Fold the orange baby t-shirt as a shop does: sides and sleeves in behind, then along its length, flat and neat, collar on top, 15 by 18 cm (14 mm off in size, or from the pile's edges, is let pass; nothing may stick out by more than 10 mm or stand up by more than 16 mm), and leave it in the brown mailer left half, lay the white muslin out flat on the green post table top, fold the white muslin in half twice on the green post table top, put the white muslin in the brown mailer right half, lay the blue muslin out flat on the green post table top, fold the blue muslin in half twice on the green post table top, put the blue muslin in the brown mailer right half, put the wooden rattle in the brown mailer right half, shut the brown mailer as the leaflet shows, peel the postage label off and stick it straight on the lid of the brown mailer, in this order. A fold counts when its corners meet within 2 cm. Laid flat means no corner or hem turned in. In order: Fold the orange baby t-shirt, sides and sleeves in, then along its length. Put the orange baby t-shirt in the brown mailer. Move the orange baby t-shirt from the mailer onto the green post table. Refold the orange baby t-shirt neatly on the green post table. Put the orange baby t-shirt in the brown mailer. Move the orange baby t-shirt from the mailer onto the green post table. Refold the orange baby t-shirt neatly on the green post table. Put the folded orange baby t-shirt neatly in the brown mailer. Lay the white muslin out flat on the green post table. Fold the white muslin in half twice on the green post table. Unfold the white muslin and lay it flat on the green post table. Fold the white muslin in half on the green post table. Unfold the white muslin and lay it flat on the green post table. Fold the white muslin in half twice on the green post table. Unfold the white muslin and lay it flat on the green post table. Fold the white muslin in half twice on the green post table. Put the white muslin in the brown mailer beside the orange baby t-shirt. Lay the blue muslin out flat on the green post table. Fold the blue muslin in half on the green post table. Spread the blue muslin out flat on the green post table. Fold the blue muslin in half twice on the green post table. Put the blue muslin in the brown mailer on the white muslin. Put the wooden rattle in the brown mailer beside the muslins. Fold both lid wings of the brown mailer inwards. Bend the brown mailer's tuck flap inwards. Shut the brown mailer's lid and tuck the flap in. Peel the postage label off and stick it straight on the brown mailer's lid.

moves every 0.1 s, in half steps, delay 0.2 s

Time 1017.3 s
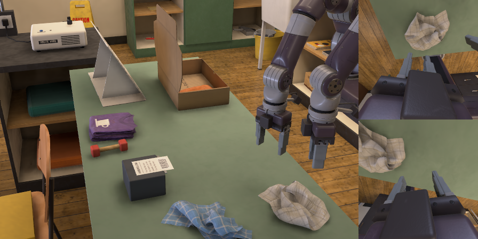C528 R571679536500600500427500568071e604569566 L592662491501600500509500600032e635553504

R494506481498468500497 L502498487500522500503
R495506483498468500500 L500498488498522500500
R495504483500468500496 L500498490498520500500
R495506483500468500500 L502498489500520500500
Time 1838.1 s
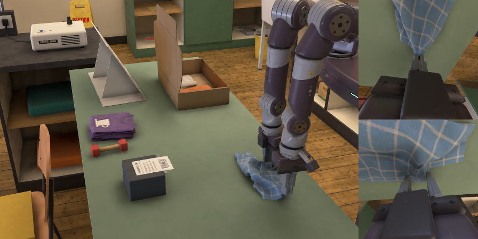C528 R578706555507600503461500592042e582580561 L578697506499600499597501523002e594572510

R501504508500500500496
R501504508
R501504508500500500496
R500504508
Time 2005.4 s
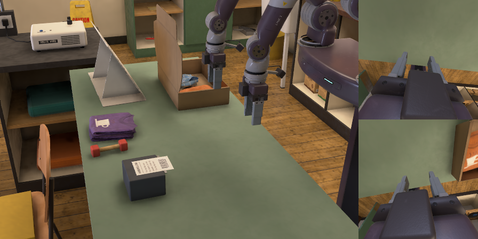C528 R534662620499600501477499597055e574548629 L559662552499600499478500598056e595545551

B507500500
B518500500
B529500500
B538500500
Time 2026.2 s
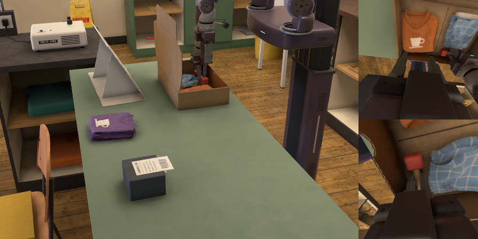C528 R527704738499600500404499473015e538578744 L529662690499600499479501598056e566545689

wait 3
R502498502500500500510
hold
R502498500500500502503
hold
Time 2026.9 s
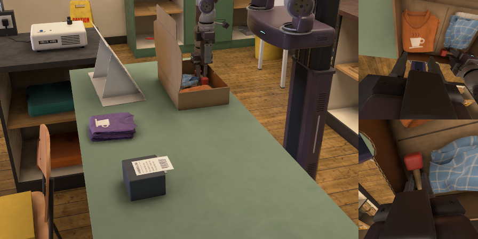C528 R527704738499600500404499473025e538578744 L529662690499600499479501598056e566545689

hold
R502500502502500500500
hold
R502490500
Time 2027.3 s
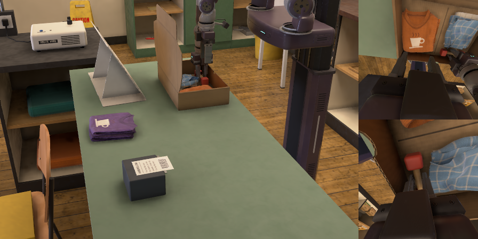C528 R527704738499600500404499473023e538578744 L529662690499600499479501598056e566545689

R500480500
R502470500
R502462500
R502456500
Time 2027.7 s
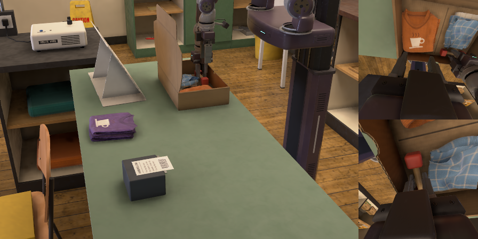C528 R527700738499600500404499473023e540575744 L529662690499600499479501598056e566545689

R500450502500502500500
R497448505500504500500
R491450508500508500500
R488450510500510500500
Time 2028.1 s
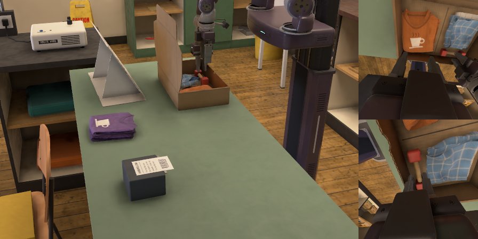C528 R527690738499600500403499475023e543565747 L529662690499600499479500598056e566545689

R486452511500510500504
R485456515500514498500
R479458520500522498500
R478462523500524500500
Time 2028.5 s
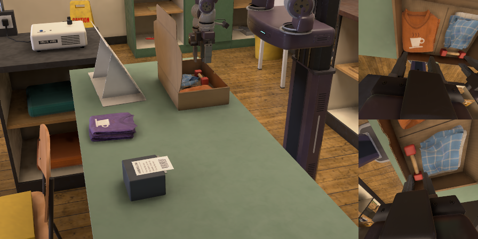C528 R524679741499600500401499484027e546556752 L529662690499600499479500598056e566545689

R480466522502522500503
R483472517502516500500
R488478512500512500500
R494488509500508500500
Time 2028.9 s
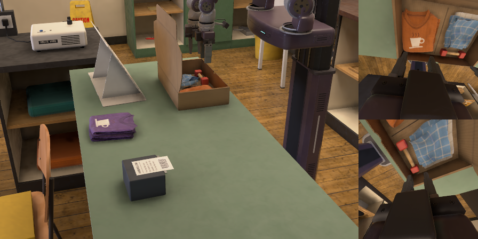C528 R519672746499600500400499500030e547552757 L529662690499600499479501598056e566545689

hold
R502498500
hold
hold
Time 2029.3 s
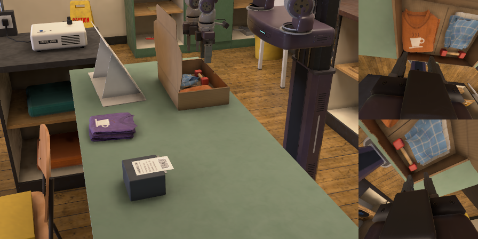C528 R518671747499600500400499503030e547551758 L529662690499600499479501598056e566545689

hold
R502498500 L502496500
R502490500e495490497 L502488500e500492500
R502474500e495476497 L502476500e498478500
R502462500e498464498 L502464502e496464501
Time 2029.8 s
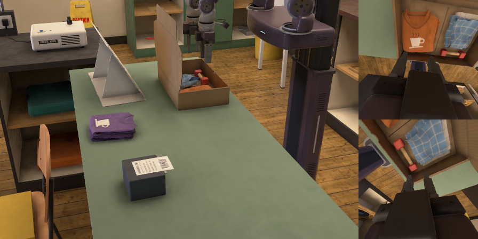C528 R518670747499600500400499503030e547550758 L529661690499600499479501598056e566544689

R502452500e500456500 L502452502e500456500
R502444502e504450501 L502444500e506450499
R502446502e504452501 L502446500e504452499
R502454500e498458498 L502454500e500458500
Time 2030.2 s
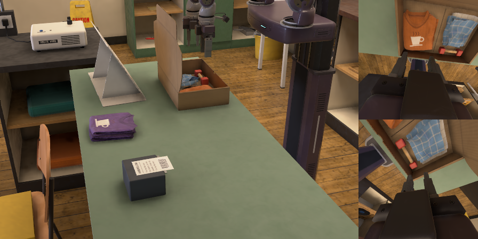C528 R518661747499600500400499503030e548540758 L529652690499600499479501598056e567534689

R502458500e498460498 L502458500e498460500
R502460500e498460498 L502458500e498460500
R502458500e498460498 L502458500e498460500
R504456501e500458500 L502456500e500458500
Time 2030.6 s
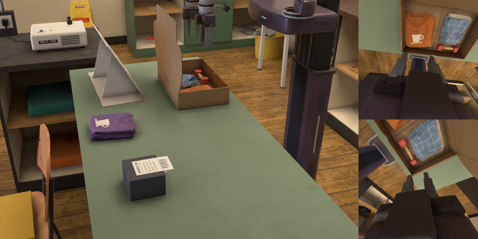C528 R518651747499600500400499503030e548530758 L529642690499600499479501598056e567525689

R502456502e500460500 L502458502e498460500
R502460500e498462498 L502460502e496462501
R502468500e493468497 L502466500e492466500
R502480500e493478497 L502480500e492476500
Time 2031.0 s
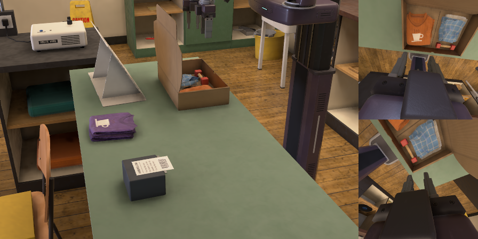C528 R518641747499600500400499503030e548521758 L529633690499600499479501598056e567516689

hold
hold
hold
hold
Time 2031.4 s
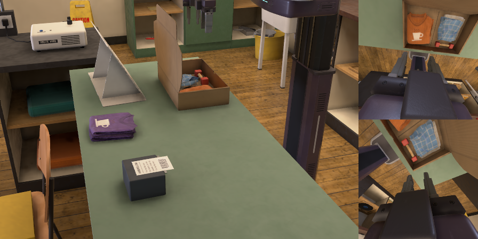C528 R518638747499600500400499503030e547518757 L529630690499600499479501598056e565513689

hold
R500498502500502502500
R490500510501504506500
R470506524500508512500
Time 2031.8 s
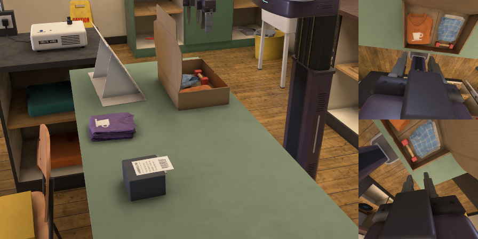C528 R518638747499600500400499503030e547518757 L529629690499600499479500598056e566513689

R446512539500516520500
R428516550495522527500
R419518556488526531500e469524542
R420516552480528532500e467524551
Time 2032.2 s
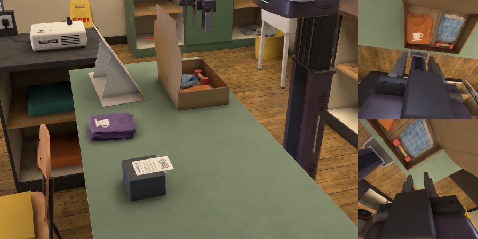C528 R508640753488599500402488513030e543521762 L529629690499600499479500598056e566513689

R429514542469528530500e472530558 L502498500
R448510528457526522500e482534565
R473506517452522513500e484532568
R498502509450518503500e486530564
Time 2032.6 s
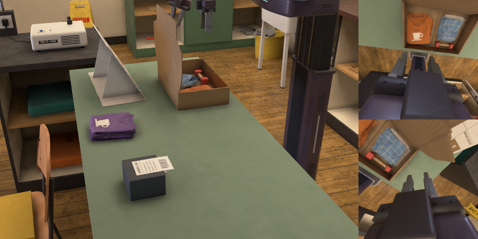C528 R492645763465593486411472536030e537527775 L529629690499600499479500598056e565513689

R514502501452514495500e489526559
R524500496457510490500e491524551
R524498496468506490500e495518538
R518496497480502492500
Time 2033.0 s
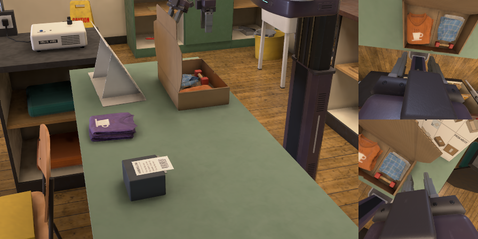C528 R491646765462583459417489555030e535532787 L529629690499600499479501598056e566513689

R512498498
hold
hold
hold
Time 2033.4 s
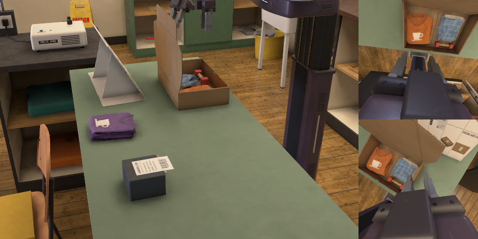C528 R494646765465579450418500557030e534534790 L529629690499600499479501598056e566513689

hold
hold
L498502488498502502500
L486514458496508509500
L471528422492518520500
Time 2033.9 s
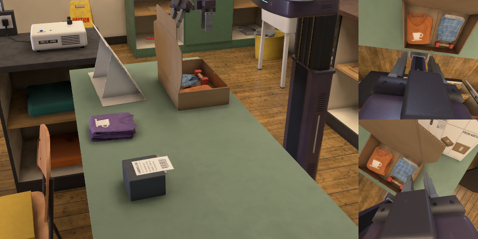C528 R494646765465579450418500557030e534534790 L529630689498600499479501598056e565513688

L463540391489528529500
L463546381490538534500
L473546389497544539500
L488538413503548540500
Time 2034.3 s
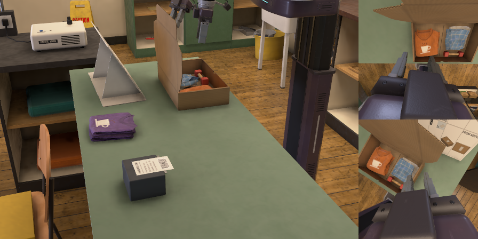C528 R494646764465579450418500557030e534534790 L521638668479598495499505600056e561519676

L499526441510546541500
L515516473516540540500
L524506496518532533500
L523498506517522525500
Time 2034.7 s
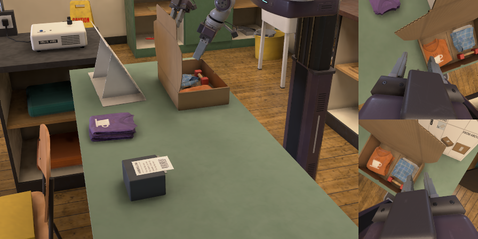C528 R494646764465579450418500557030e534534790 L520646655452587513532503595056e561528654

L516496507511512516500
hold
hold
hold
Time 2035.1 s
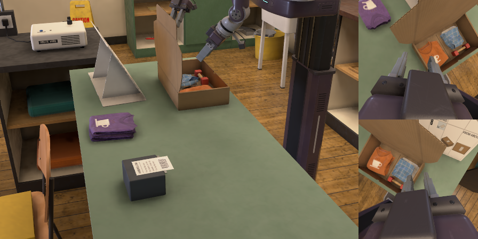C528 R494646764465579450418500557030e534534790 L524646655444579526542500591056e564532646

hold
R497498505498496500500 L500498492500506500497
R490500510498488500500 L497500482500514500492
R483502517500482500500 L493502475500518500500
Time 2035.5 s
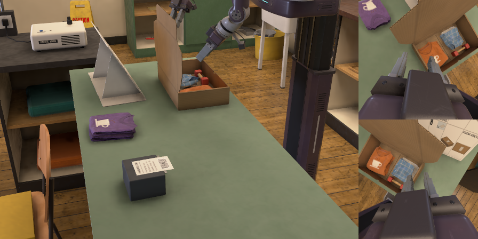C528 R494646765466579449417500556030e534534791 L523645655445579527544500590056e564532645

R474502525500478502503 L491502465500522502495
R471504530500474500500 L492504459500526502500
R471504532500472500500 L492504457500528500494
R471502530500470502500 L489502461500530500500
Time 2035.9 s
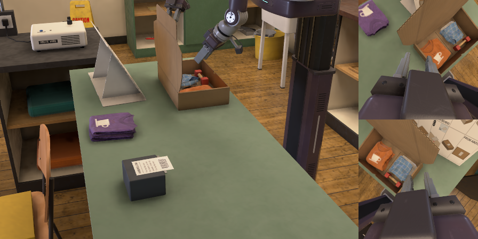C528 R488647770475579444409500541033e531538796 L521646647450579536558500581043e566535639

R472502522500470500500 L488502468500530500497
R474502511500470500500 L484502479500530500500
R474500501500472502500 L480500492500530500500
R474498493500472502500 L477498496500530500500
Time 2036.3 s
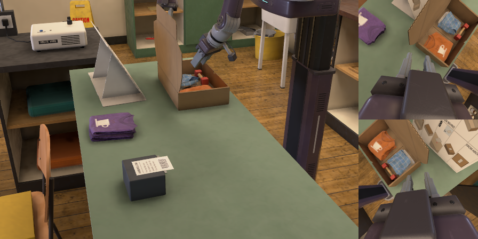C528 R482647775489579439402500518033e527546799 L518647640460579547575500566034e565541635

R475498488500470500500 L473498499500530502500
R475498486500470500500 L471498499500528502500
R475500484500472500500 L471500499500528500500
R479500484498474500500 L473500499500528500500
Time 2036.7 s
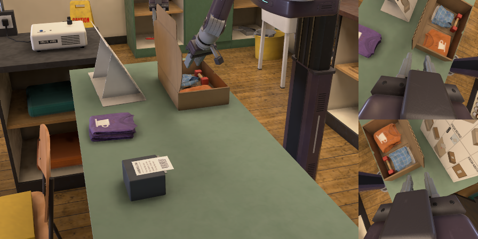C528 R475647773503579439400500495033e523555796 L511647639471579555589500546034e562548635

R481498487498476502500 L475498499500524502500
R484498491500482502500 L482498499500518502500
R490498492500486500500 L490498500500514502500
L496498501
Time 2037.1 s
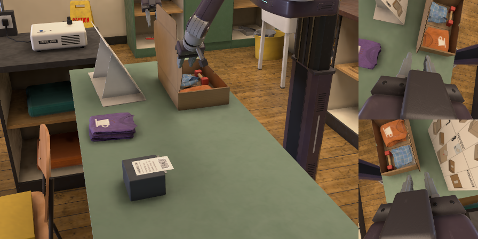C528 R470647770514579440403500477033e521567793 L506647639483579559596499529034e558558637

hold
hold
hold
hold
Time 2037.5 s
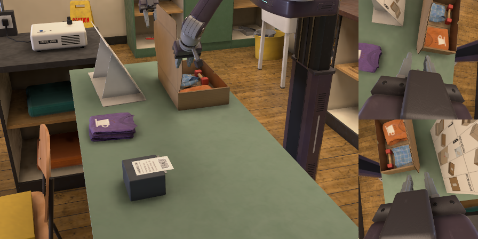C528 R470647769516579441403501474033e521570793 L505647639484579560597500526034e558559637

hold
R504498501 L502498502
hold
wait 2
R507500493 L501502508
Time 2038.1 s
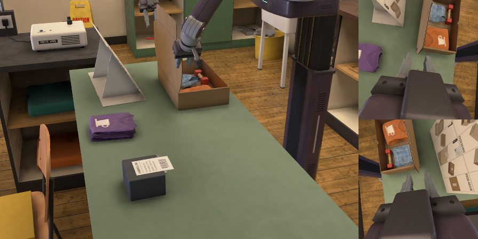C528 R470647769516579441403500474033e521570793 L505647639484579560596500526034e557559637

R510504486500500500497 L499504516500500500496
R512506479 L498506521
R511508473500500502497 L499508525500500500497
R512510469 L497510529
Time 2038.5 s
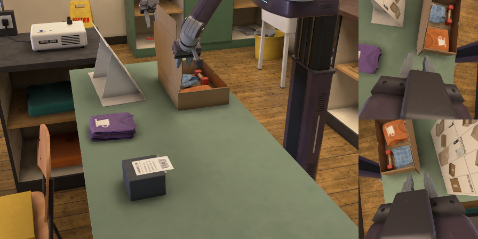C528 R471649766516579441403500474030e521569791 L504649642484579560597500526030e557559638

R514510469500500500493 L496510533500500500493
R514508469 L494510534
R511508471500500500496 L495506529498500500496
R508504478 L496504523
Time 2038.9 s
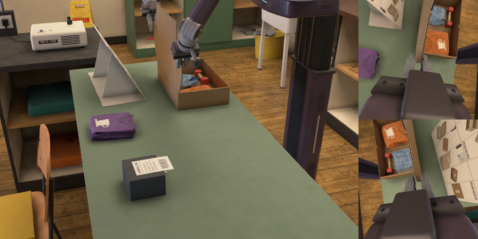C528 R473651759516579441403500474020e520566787 L503651649484579560597500526020e554559642

R509502484 L499502516
R506500491 L502502510
hold
L502498502
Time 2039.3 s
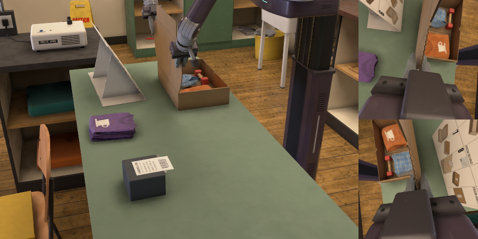C528 R474652756516579441403500474016e520565785 L502652652484579559597500526016e553558644

R502498502500500500494 L502498502500500500494
hold
hold
hold
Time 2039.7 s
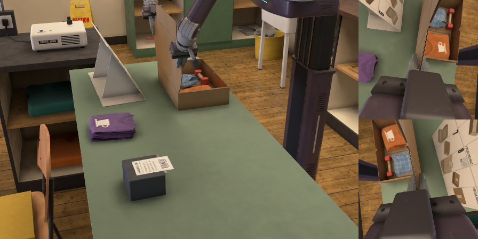C528 R474652756516579441403500474009e520565785 L502653653484579559597500526009e553558644

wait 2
R504498501500500500503 L502498502500500500503
R506498501500504500503 L504498501500494500503
R506498501500512500496 L507498503500488500496
R511496502500520500500 L509496502500482502500
R513496502500524500500 L511496504500476500500
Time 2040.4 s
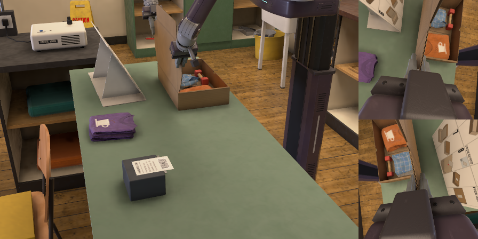C528 R474653756515579440403500477007e520563786 L502653653482579559596500529007e553557644

R514496501500528500500 L513496506500470500500
R514496501500532500500 L513496506500468500500
R516498499500532500500 L514498508500470500500
R516498497500530500500 L512498508500470500500
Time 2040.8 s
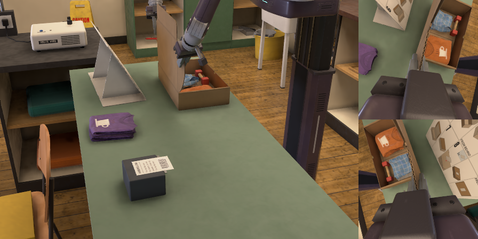C528 R476652756502579439400500497008e522555787 L504652653470579554588501548008e555550643

R516498497500530500500 L510498508500468500500
R513498495500532500500 L510498510500468498500
R513498495500532498500 L510498512502468498500
R515498493500532498500 L508498513500468500500
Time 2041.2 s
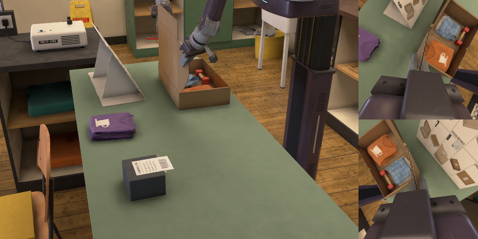C528 R479652756487579440402499521008e525548787 L506652655458579545574501567008e557545645

R515498493500532500500 L508498513500468500500
R515498493500530500500 L508498513500468500500
R513498492500530500500 L508498513500470500500
R512498490500530500500 L507498513500470500500
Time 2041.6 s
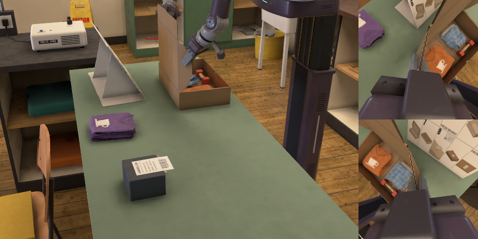C528 R481652755473579445410500544007e527544784 L508652657449579534555500583007e557541649

R512498490498530500500 L505498513500468500500
R512498490498530500500 L505498515500470500500
R512498488500530500500 L503498516500470500500
R510498486500530500500 L503498516500470500500
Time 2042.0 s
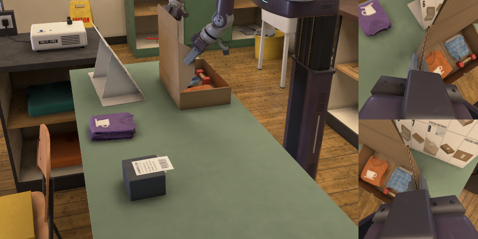C528 R484652754460579453424500565008e530541780 L509652659442579520533500594007e556539654

R510498486500530500500 L501498516500470502500
R510498486500530502500 L501498514498470502500
R508498486500530502500 L501498514498470500500
R508498486500530500500 L499498514500470500500
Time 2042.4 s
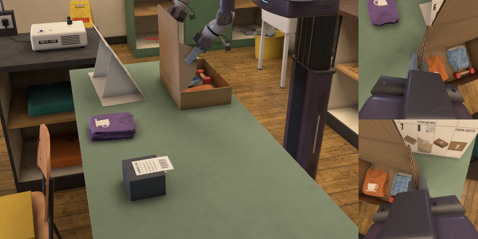C528 R485652752450579464442500581008e534540773 L510652661439579506510499600008e554539662

R505498485500530500500 L497498515498470500500
R505498485500530502500 L497498515498470500500
R503498485500530502500 L497498517500470500500
R503496485500530502500 L497498515498470502500
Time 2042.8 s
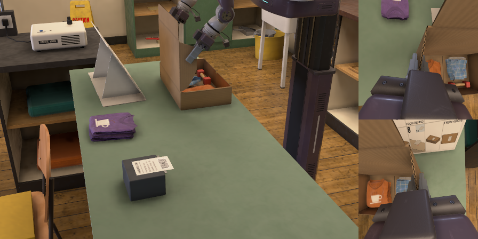C528 R487653750443579477463500593008e537540765 L510652664440579491485500599008e552539672

R503496483500530502500 L495498515498470502500
R501496484502528500500 L493498516498470500500
R501496484500526500500 L494498513498474500500
R501496484500522502500 L494498513500478500500
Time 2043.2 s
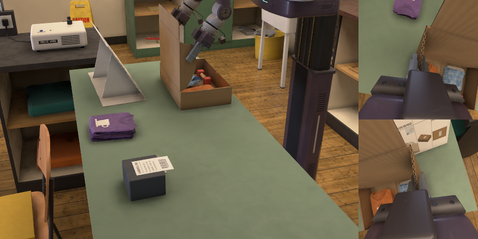C528 R488653748439579492487500599009e539540757 L509653666443579477462500592008e551539682

R500496488500516502500 L494496511500482500500
R500496490500512502500 L496496509498488502500
L495496507498496502500
R499496492
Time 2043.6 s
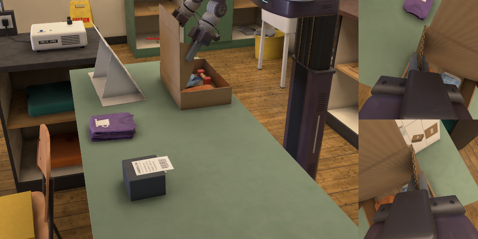C528 R488653746439579502504500600009e540540751 L508653668449579467446500584009e550539688

hold
R499496494500498502500
hold
hold
R501496496500498502503 L499496504500502502503
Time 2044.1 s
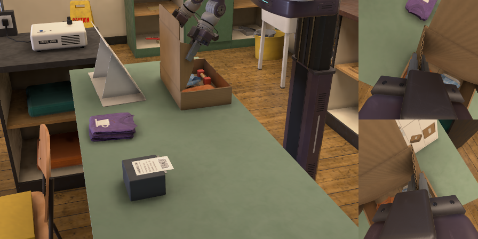C528 R488653746439579504506500600009e540540751 L508653668449579466445500583009e550539688

R502496498500498502511 L501496504500502502511
R502496502 L504496501
R503496506500498500511 L507496497500502500511
R505496507 L509496496
